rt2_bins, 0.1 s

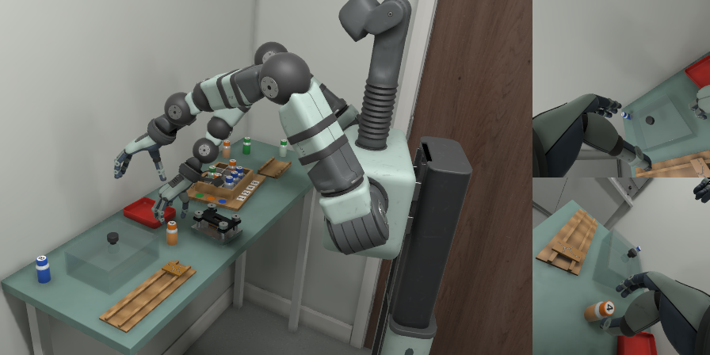R 531 -99 85, 2 2 -100, 75 66 3, 48, tips 13 9 104, 20 70 105, 5 70 105, -8 34 56. L 562 30 271, 0 0 -100, -100 0 0, 81, tips 13 10 103, 18 -89 104, 3 -89 105, -11 -90 102. Base. Camera 157 1059 825, 10 -89 -45, -99 -15 8

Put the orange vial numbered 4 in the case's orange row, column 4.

0 128 128 128 128 128 128 104 128 128 128 128 128 128 128 128 128 128 128 128 128 128 128 128 128 128 0 128 128 128 128 128 128 128 128 128 128 128 128 128 128 128
